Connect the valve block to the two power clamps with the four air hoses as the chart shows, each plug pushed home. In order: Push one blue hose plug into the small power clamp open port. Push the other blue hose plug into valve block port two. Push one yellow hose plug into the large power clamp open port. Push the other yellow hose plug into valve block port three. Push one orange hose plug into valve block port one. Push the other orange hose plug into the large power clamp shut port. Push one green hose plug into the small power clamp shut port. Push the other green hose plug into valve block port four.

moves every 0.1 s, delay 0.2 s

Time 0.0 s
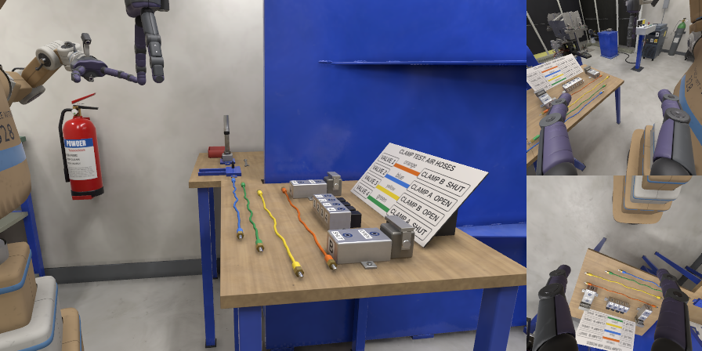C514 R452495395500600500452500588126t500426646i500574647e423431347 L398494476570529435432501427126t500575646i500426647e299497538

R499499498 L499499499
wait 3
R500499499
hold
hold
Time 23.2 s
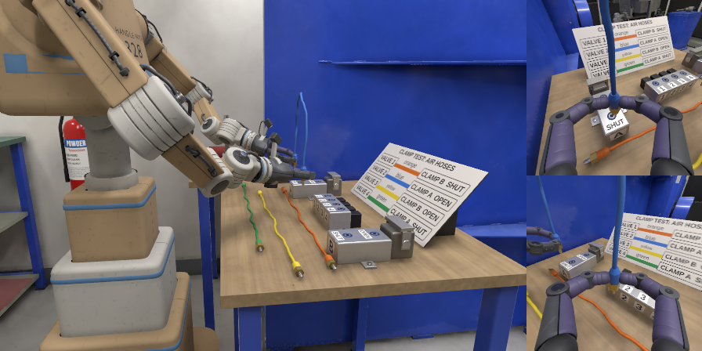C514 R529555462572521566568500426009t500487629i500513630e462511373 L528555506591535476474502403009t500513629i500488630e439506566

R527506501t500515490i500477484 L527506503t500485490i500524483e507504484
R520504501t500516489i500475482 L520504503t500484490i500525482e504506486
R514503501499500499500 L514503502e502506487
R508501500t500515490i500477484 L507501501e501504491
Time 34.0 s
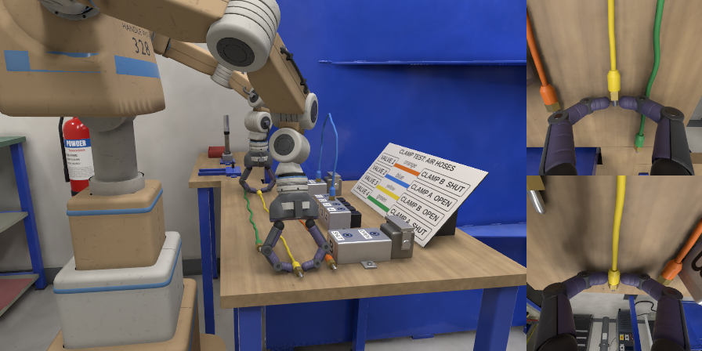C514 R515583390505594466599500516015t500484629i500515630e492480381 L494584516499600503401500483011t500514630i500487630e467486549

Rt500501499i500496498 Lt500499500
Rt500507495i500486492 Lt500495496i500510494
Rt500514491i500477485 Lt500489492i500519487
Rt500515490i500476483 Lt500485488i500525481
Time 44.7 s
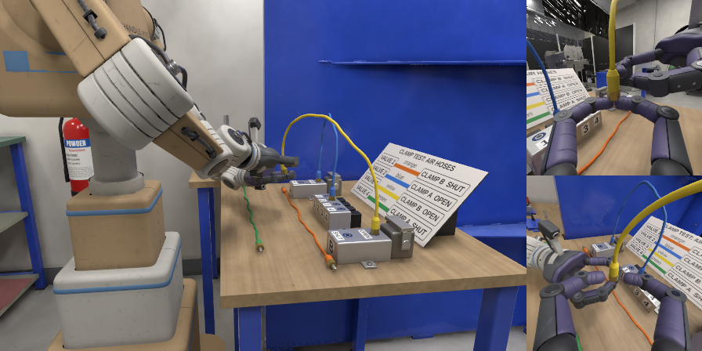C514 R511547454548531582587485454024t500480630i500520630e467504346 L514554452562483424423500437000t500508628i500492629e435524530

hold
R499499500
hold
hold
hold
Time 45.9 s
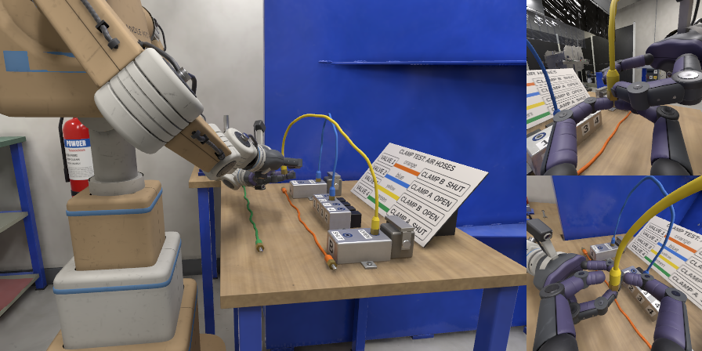C514 R513548456548531582588485454024t500480630i500520630e468505348 L514554452562483424423500437000t500508628i500492629e435524530

Rt500505500i500495500
Rt500503500i500495500
Ri500495500
Rt500498499i500499499
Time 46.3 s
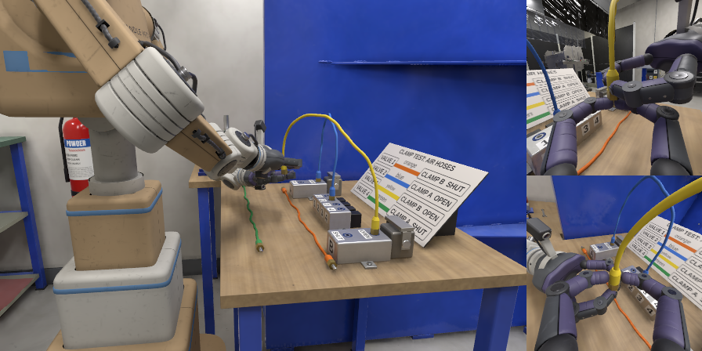C514 R513548456548532582588485454013t500486630i500515631e468505348 L514554452562483424423500437000t500508628i500492629e435524530

Rt500505496i500490494
Rt500512491i500481486
Rt500517489i500475482 Lt500487491i500521486
Rt500515490i500477484 Lt500494497i500510495
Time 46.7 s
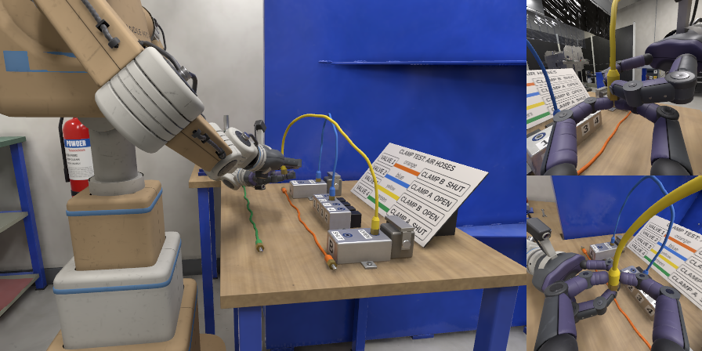C514 R513548456548532582588485454009t500486629i500512629e468504348 L514554451562483424423500437000t500508628i500492629e435524530

Rt500516490i500476484 Lt500501500i500500501
Lt500503500i500498500
Lt500504499i500496499
L499499500t500510501i500490500
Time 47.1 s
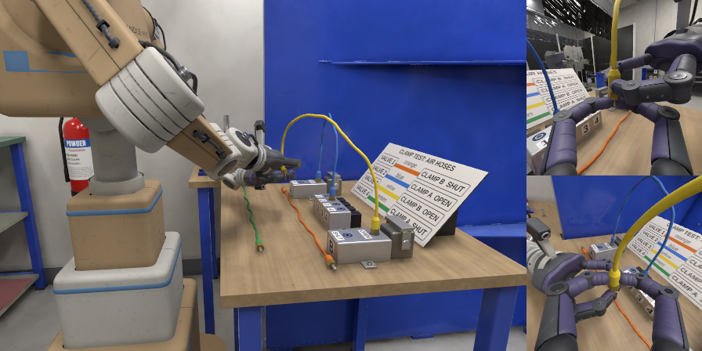C514 R513548456548532582588485454008t500488628i500512629e468504348 L514554452562483424423500437004t500511629i500490630e435524530

Lt500510501i500489500
Lt500506501i500493501
hold
hold
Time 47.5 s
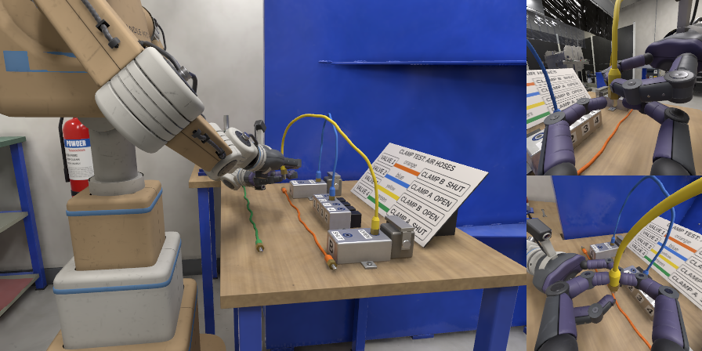C514 R513548456548532582588485454008t500488628i500512629e468505348 L514554452562483424423500437024t500521630i500480630e435524530

hold
L495499505
L490501512
R499498501 L484502520
L479502524
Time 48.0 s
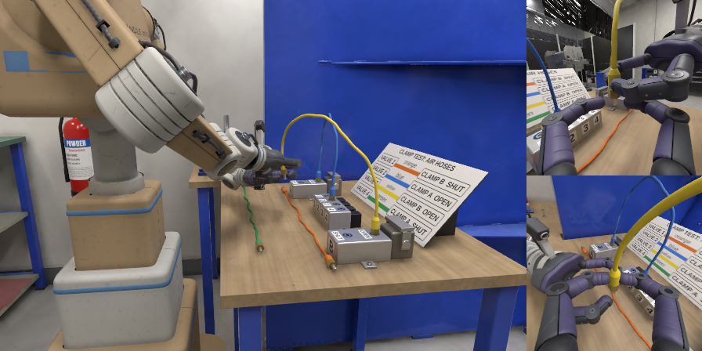C514 R513548456548532582588485454008t500488628i500512629e468505348 L512554454563483424423500437024t500521630i500480630e433524532

R505500499500501500500 L474501527
R514504497501504500500 L472500528e484497528
R523506494503507501500 L475499524
R531509492504510502500 L479498519
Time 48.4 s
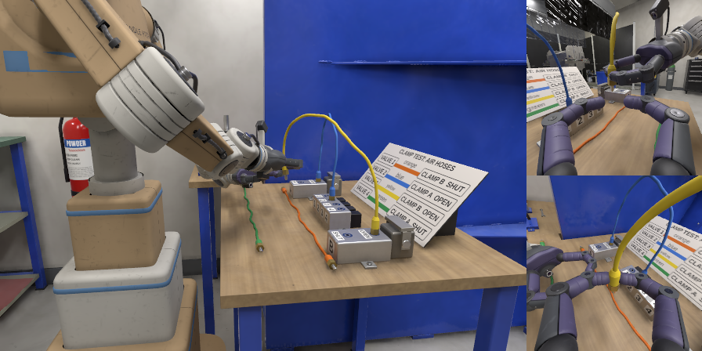C514 R516549456550531581587485452008t500488628i500512629e468505349 L502555464563484424423500436024t500521630i500480630e426524543

R539512491504512502500e503508517 L486498511
R545513492504514502500e505509523
R543512497505513502500e505510528 L499499501
R537511503504512502500
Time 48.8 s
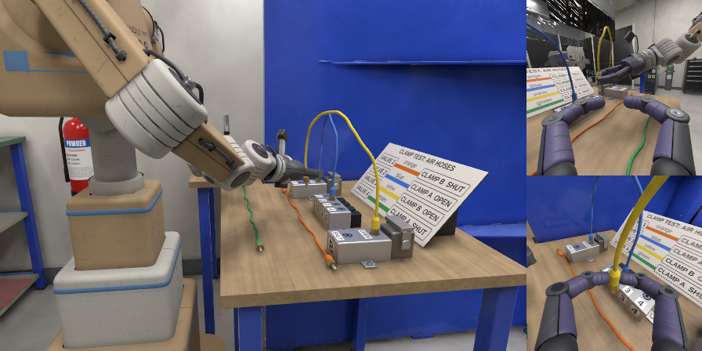C514 R532554453562528574578491438008t500488628i500512629e469508356 L496555469563483424423500437024t500521630i500480630e422523549

R529508506503510502500
R521505507502507501500
R511503505501504501500
hold
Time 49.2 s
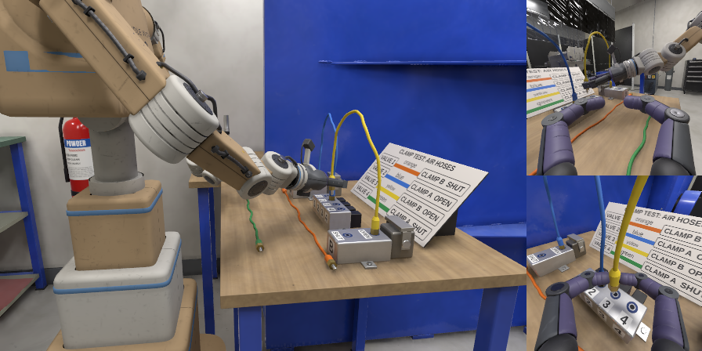C514 R546558455570526566569497428008t500488628i500512629e470512367 L497555470562483424423500437024t500521630i500480630e422523549

hold
R499498499
hold
hold
hold
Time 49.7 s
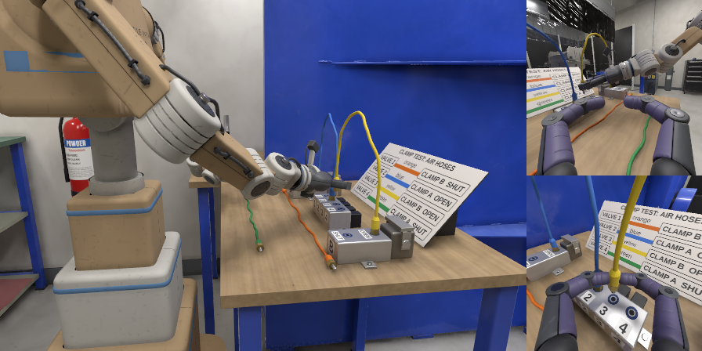C514 R547559455571527565568497427008t500488628i500512629e470512369 L497555469562483424423500437024t500521630i500480630e422523549

R500498499 L500499499
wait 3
R499502500500501500500
R499507499501501501500
R500509499
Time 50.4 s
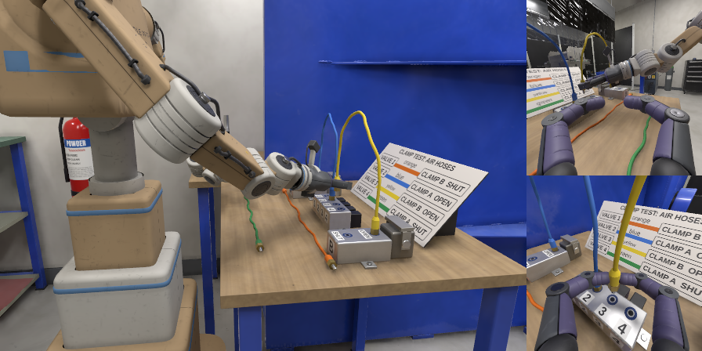C514 R547559455571527565568497427008t500488628i500512629e470512369 L497555469562483424423500437024t500521630i500480630e422523548

R500509500500501501500
R500507500
R499506499
R499505500
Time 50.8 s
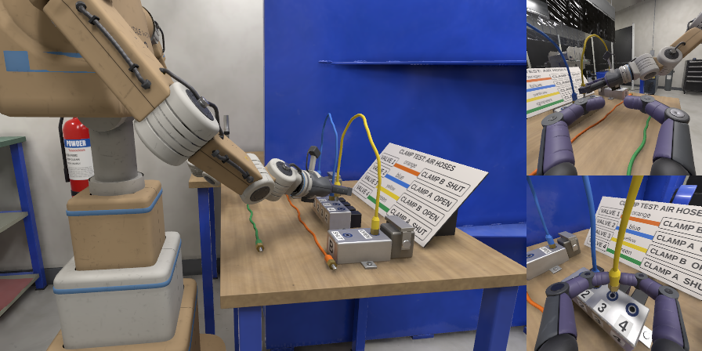C514 R547563455571527565567499426008t500488628i500512629e469514372 L497555469562483424423500437024t500521630i500480630e422523548

R499506500
R499507499500500500500
R498508499
R498510498
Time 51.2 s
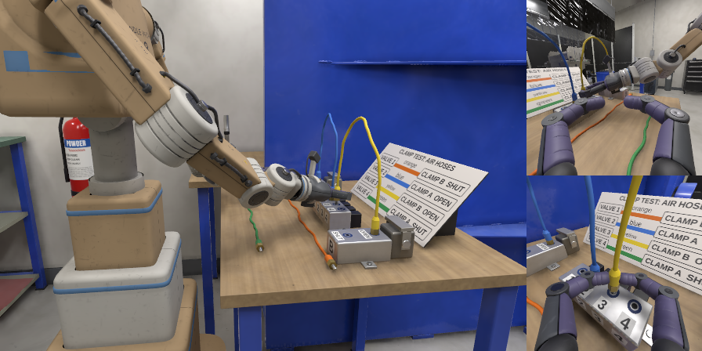C514 R547565455571527565567499426008t500488628i500512629e468515374 L497555469562483424423500437024t500521630i500480630e422523548

R498511498
R498513497
R497514497
R498512498
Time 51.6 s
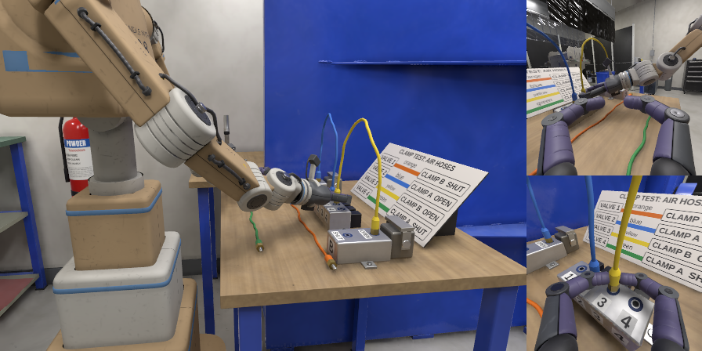C514 R547567455572526565567499426008t500488628i500512629e467516376 L497555469562483424423500437024t500521630i500480630e422523548

R498513497
hold
R497512497
R498508497
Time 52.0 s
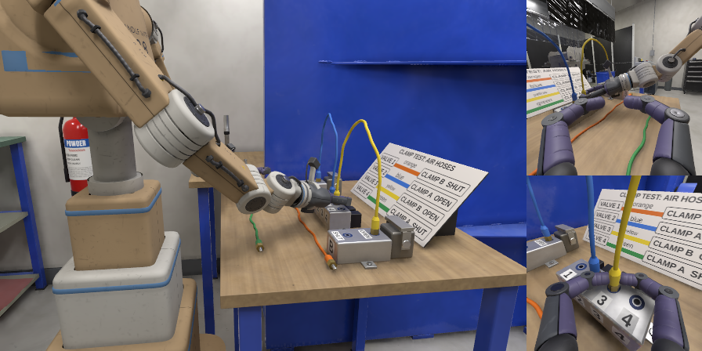C514 R547568455572526565567499426008t500488628i500512628e467516378 L497555469562483424423500437024t500521630i500480630e423523548

R498503497
R498499498e503497496
R499496498
R499495499
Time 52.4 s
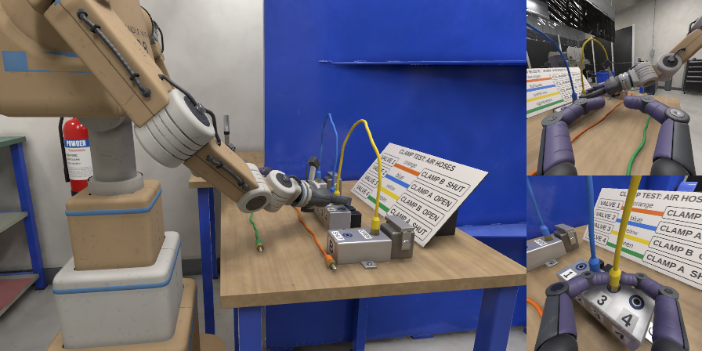C514 R547568455571527565567499426008t500488628i500512629e468515376 L497555469562483424423500437024t500521630i500480630e423523548

hold
hold
hold
R499497499t500508495i500486492
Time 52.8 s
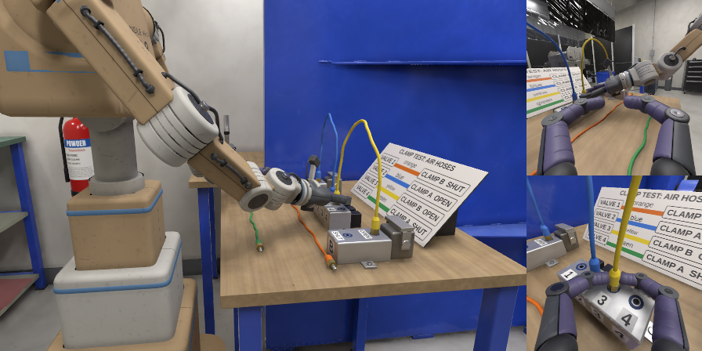C514 R547568455571528564567499426008t500488628i500512629e468515375 L497555469562483424423500437024t500521630i500480630e422523548

R499497498t500500499i500499500 L499499498
R494495495t500498500i500501500 L500500491501502502500
R488492490t500497500i500504500 L503501482503505504500
R481490483499499501500t500495501i500506500 L505501473505508506500
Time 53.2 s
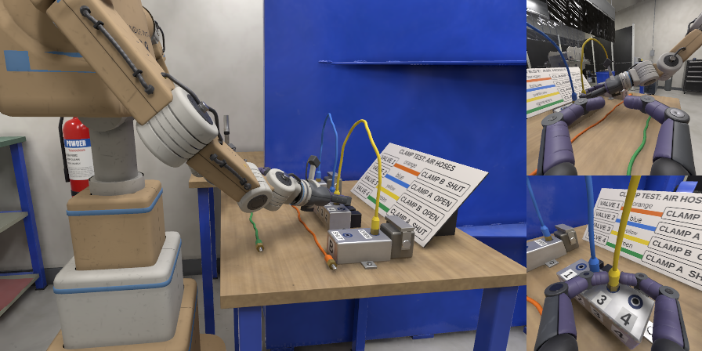C514 R547567454572527564567499426012t500485629i500513630e468515374 L497556468562484423422500437024t500521630i500480630e423523548

R478489480498498501500t500495501 L506503468506510508500
R479489480494496502500 L507504465508512509500
R483489483489493504500 L507505464510513510500
R488490487486491506500t500499500 L506506466511512510500
